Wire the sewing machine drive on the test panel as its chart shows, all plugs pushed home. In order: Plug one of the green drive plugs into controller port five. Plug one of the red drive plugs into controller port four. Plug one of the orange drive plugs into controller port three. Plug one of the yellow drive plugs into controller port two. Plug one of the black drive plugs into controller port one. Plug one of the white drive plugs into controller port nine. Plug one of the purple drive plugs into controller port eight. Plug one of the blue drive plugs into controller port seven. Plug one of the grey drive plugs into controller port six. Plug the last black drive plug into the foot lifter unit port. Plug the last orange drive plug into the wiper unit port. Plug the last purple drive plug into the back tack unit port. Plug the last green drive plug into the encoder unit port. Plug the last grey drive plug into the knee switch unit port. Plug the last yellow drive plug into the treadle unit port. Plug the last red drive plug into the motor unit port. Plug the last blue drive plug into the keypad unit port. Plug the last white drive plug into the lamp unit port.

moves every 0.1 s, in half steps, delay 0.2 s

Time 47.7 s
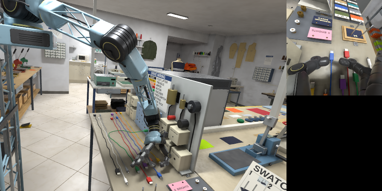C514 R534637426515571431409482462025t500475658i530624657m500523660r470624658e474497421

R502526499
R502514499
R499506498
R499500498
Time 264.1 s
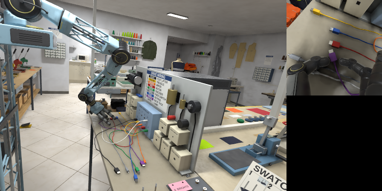C514 R435643574555578531563486424025t500475657i530625657m500523660r470625657e465505511

R499500498
Rm500495500
Rt500503500m500495500
Rm500495500
Rt500501499i500499501m500495498
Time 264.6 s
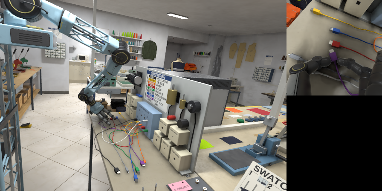C514 R435643574555578531563486424016t500479657i530625657m500518660r470625657e465505511

Rt500508495i500496504m500485491r500497503
Rt500515491i500493506m500476484r500493506
Rt500517489i500492507m500473481r500491508
Rt500519489i500490508m500472481r500492507
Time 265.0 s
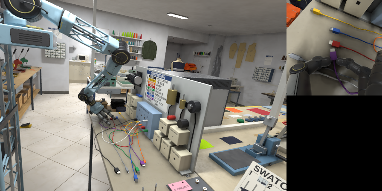C514 R435643574555578531563486424013t500479658i530624658m500516660r470624657e465505511

Ri500493505m500471481r500492506
R500500500i500494505r500492506
Ri500496503
Ri500496502r500495503
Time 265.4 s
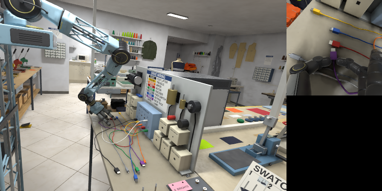C514 R435643574555578531563486424013t500480658i530613667m500516660r470614666e465505511

hold
hold
Ri500495503r500495503
R500496500i500493504r500493504
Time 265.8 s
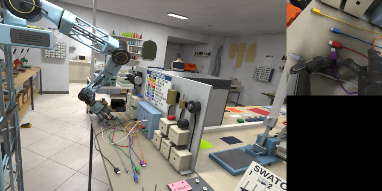C514 R435643574555578530563486424012t500480658i530607671m500515660r470609669e465505511

R500490500
R501480502
R501470502i500498501r500495502
R500462500
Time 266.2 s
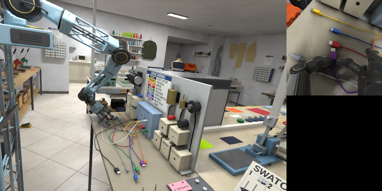C514 R435642574555578530563485424012t500480658i530601674m500515660r470604672e465504511

R499462498i500498501r500496502
R502468499r500495502
R503476500
R500484500
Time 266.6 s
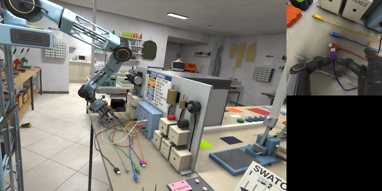C514 R435636574555578531563486424012t500480658i530599675m500515660r470599674e467499511

hold
hold
hold
R508486497500504500500e508496487
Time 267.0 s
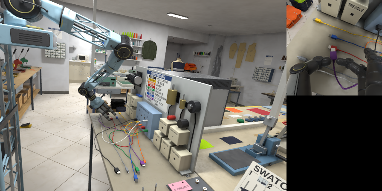C514 R435632574555578531563486424012t500480658i530598675m500515660r470595676e468496511

R518468495500506500500e515482480
R532444490501510502500e523456474
R543430485503514500500e527442469
R554418477503518500500e532432456
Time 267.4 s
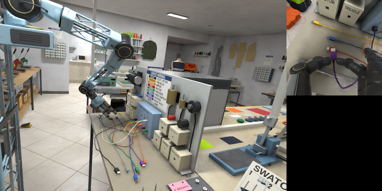C514 R437628574555578529561486422012t500480658i530598675m500515661r470595676e469495509

R562418467501520502500e531434447
R572428453501520502500
R575446440503520500500
R579468428502518499500
